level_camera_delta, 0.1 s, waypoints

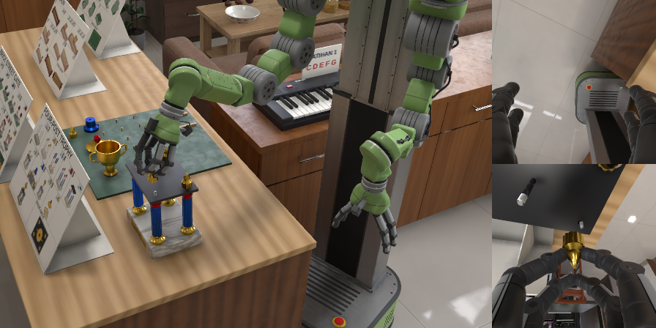R -211 925 1267, -36 86 -37, 69 -2 -72, 11, tips 18 -13 146, 18 14 146, -18 6 146, -18 -5 146. L 346 1048 1195, 0 100 0, -78 0 63, 126, tips 18 74 147, 18 -74 147, -18 -74 147, -18 74 147. Base. Camera 1956, 2 58 82, 100 -4 0

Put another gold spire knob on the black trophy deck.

R508513487499496502489t500511495i500482491m500481489r500519490 L500500500500500500500 B500500500
